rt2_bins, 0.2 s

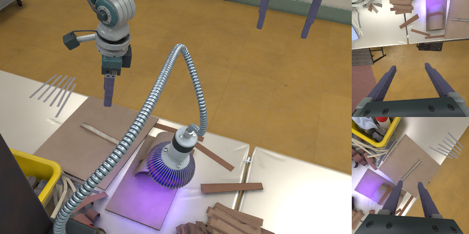R 117 -386 175, -12 -17 -98, -96 28 7, 42. L 240 -24 339, 0 0 -100, -71 -71 0, 80. Camera 699 -475 710, -62 28 -73, 40 92 1

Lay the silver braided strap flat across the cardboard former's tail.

0 119 118 120 124 127 98 131 128 128 128 128 128 128 0
